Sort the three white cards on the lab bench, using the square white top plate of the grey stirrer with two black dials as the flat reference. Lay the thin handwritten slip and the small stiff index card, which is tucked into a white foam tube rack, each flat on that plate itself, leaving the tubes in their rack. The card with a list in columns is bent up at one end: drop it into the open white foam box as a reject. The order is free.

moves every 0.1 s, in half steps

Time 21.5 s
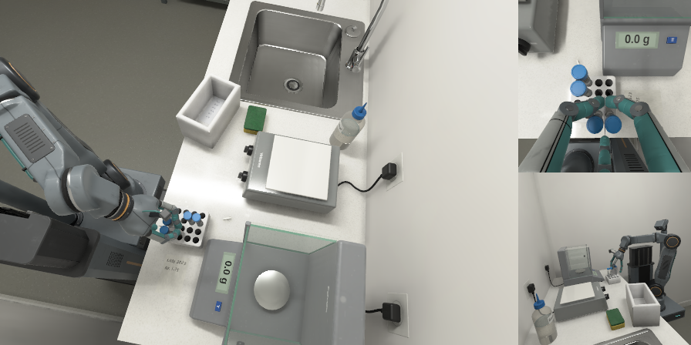C566 R461674288554584490443527422049t500492646i507504646m429541647e373625351

Rt500504498i495496497
Rt500505498i494495496
Rt500505498i493495496
Rt500506498i492494495
Ri492492495
hold
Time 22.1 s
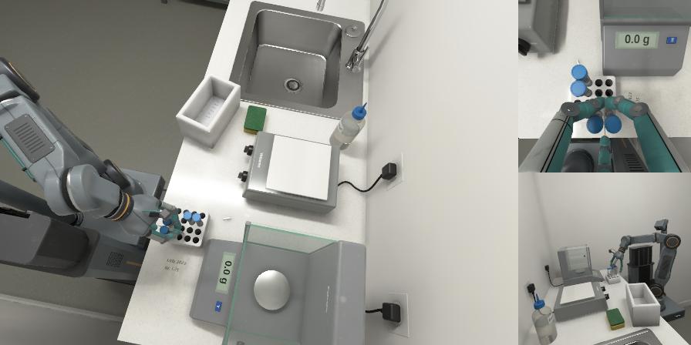C566 R461674288554584490443527422047t500494646i506505646m429541647e373625351

hold
R501494503
R501484503
R501466503
R501448503
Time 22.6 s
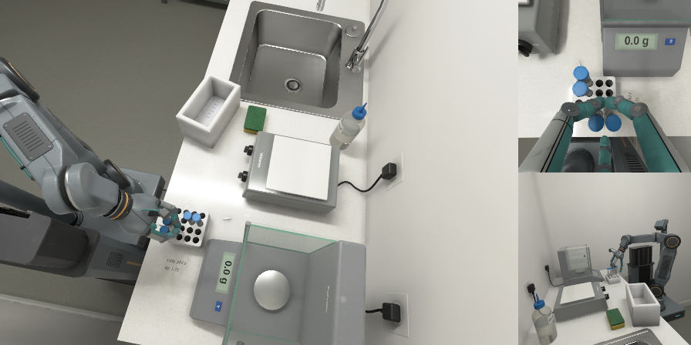C566 R461671288554584490443527422047t500494646i505504646m429541647e372625351

R501426503
R503406502
R513386506497498501500
R529380514493494500500
R563406535483488501500
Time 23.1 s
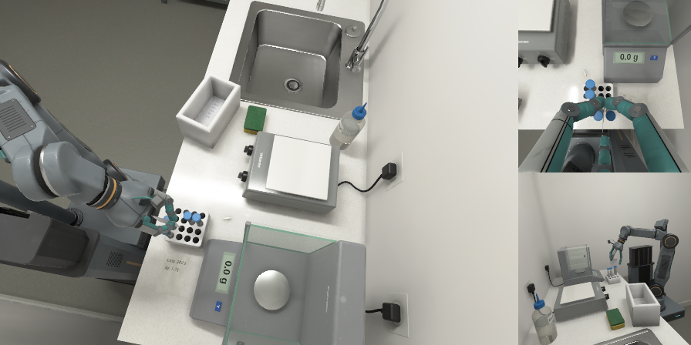C566 R462652289553584489444525421047t500494647i504504646m429541647e375624347

R601446554476484501500
R627484569468480501500
R639502577466478501500
R640510578464476500500
R642512579464476500500
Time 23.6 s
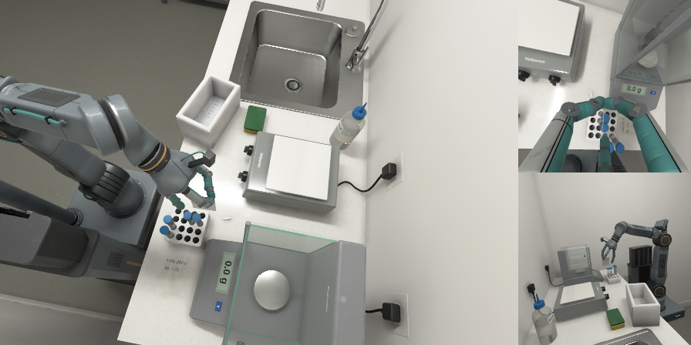C566 R486646301554582479455506411047t500494647i504504646m429541647e382622336

R640514578465474499500
R640516578465476499500
R640514578464476500500
R640514578464476500500
R639514577464476500500
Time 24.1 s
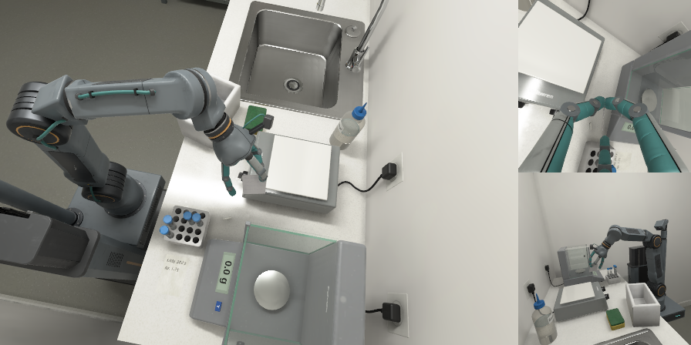C566 R515649317558575468471482406047t500494647i504504646m429541647e404623335

R637516576466476501500
R636518573466476501500
R633522571467476500500
R615536559472480498500
R594550543479486498500
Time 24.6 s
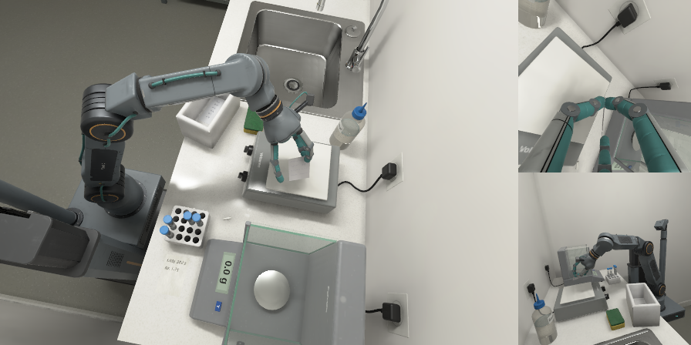C566 R543653332563567461487459410047t500494647i504504646m429541647e429631342

R566558524487492498500
R544558513491494499500
R524546507
R512532500
R504516501
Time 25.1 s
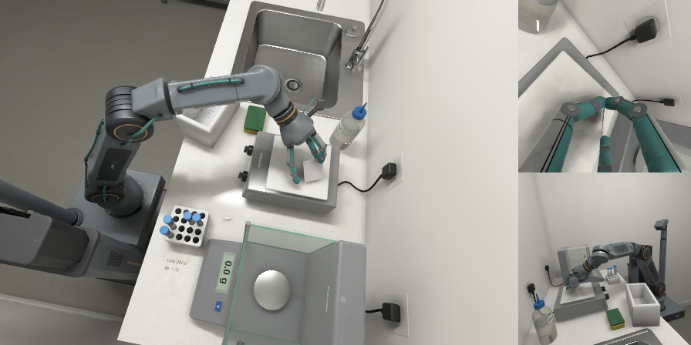C566 R553664335565564459490453412047t500494647i504504646m429541647e436635345

hold
R500500500
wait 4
R497498501
hold
hold
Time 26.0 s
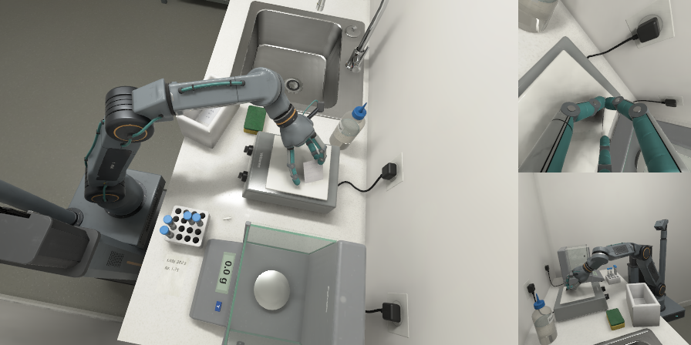C566 R553665335565564459490454412047t500494647i504504646m429541647e436635344

R498498499
hold
hold
Rt500491498i508504500
hold
Rt500491498i507505500
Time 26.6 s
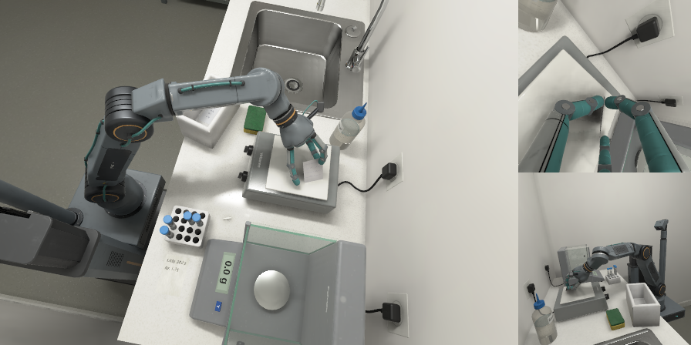C566 R553665335565564459490454412054t500488645i509506645m429541647e436635344

Rt500488499i507504499
Rt500484501i508504499
Rt500482502i510505500
Rt500488502i512506502
Ri513507502
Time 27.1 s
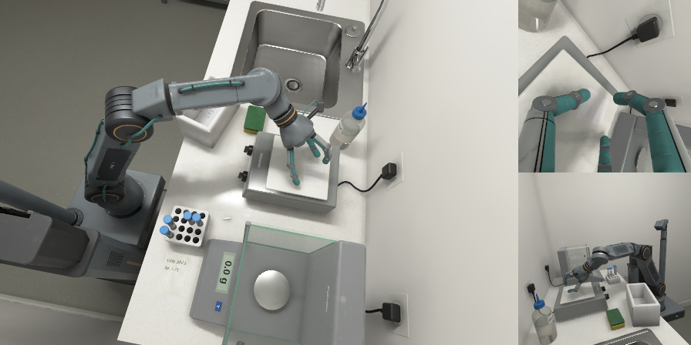C566 R553665335565564459490454412078t500466646i521513645m429541647e436635344

hold
hold
Ri503501500
hold
hold
R491484518
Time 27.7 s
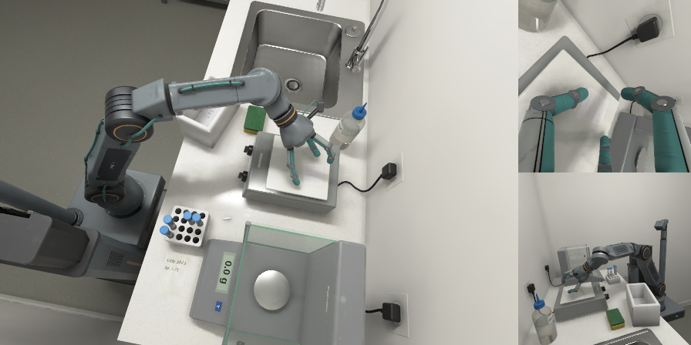C566 R553665335565564459490454412086t500464646i531518646m429541647e436635344

R479470529500498500500
R454460522499490504500
R427464498498480511500
R400474463496468517500
R381486434496458521500
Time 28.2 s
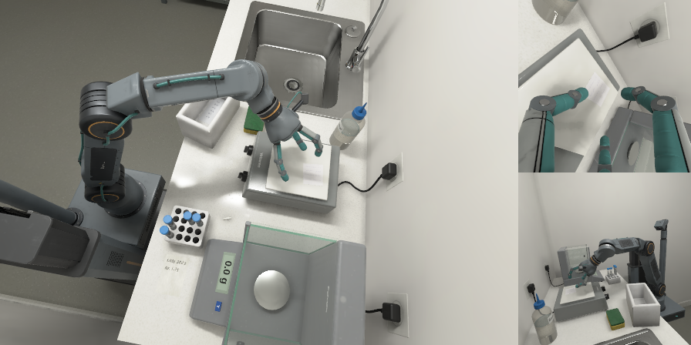C566 R541659335566567466504452412086t500464646i531518646m429541647e426630342

R371494415495454523500
R367496408493452524500
R367498408493452524500
R367496408492450526500
R367498408494450527500
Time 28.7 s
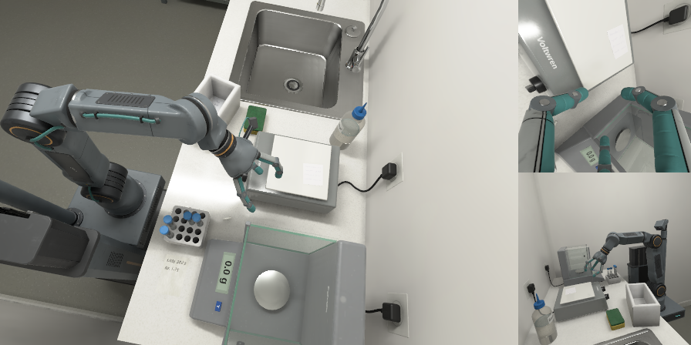C566 R513659316562577485542452423086t500464646i531518646m429541647e399623334

R369498409494450527500
R369498409494450527500
R370498410493450524500
R372498406493452524500
R375500403493454524500
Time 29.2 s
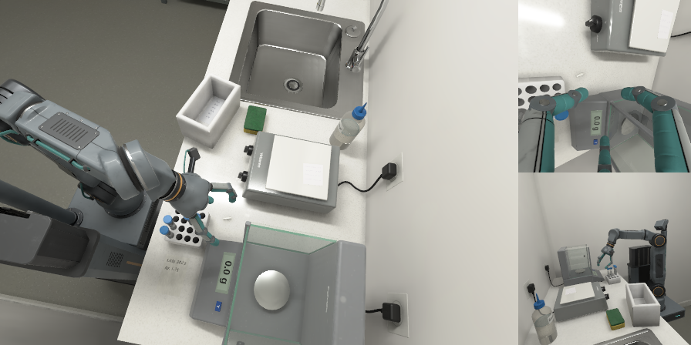C566 R486659296550586502573459445086t500464646i531518646m429541647e388622334

R384504392495460523500
R396510381495468518500
R414520369496480514500
R430532363497488508500
R448562372
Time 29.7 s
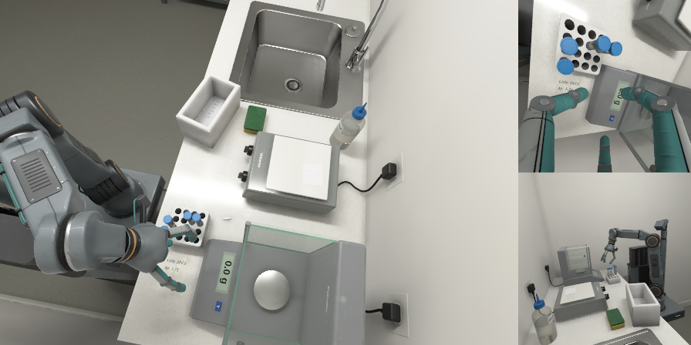C566 R466662271541591508585464461086t500464646i531518646m429541647e393622329

R463592389
R482612426
R494618458
R503606485
R505590496
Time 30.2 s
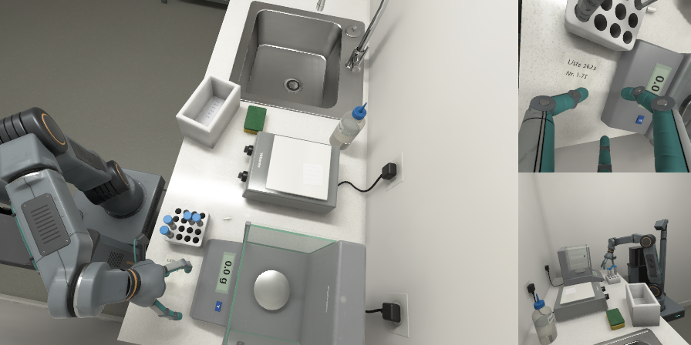C566 R463685258541591508586465462086t500464646i531518646m429541647e397623321

R504566501
R504548501
R503526502
hold
R501502503
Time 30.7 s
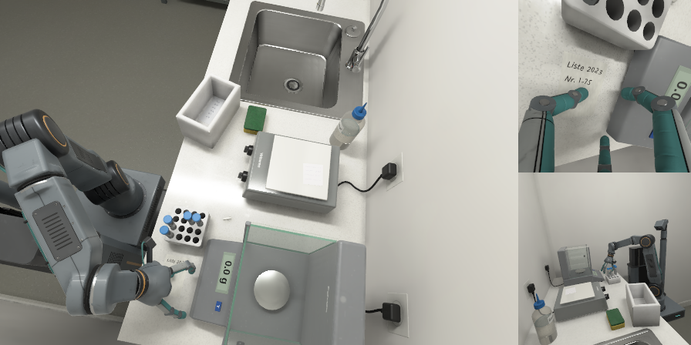C566 R464693258540591508586465462086t500464646i531518646m429541647e398624320

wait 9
R503500502
R506502502
R506506502
R504508501
R502510501
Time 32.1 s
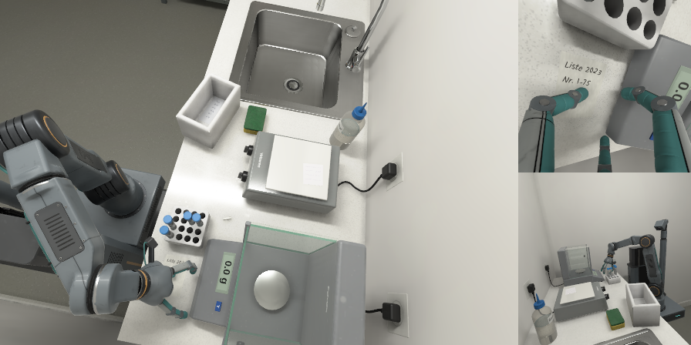C566 R465694258540591508586465462086t500464646i531518646m429541647e398624319

R501510503
R499510502
R502498501
R502496501t500498501
Rt500496502
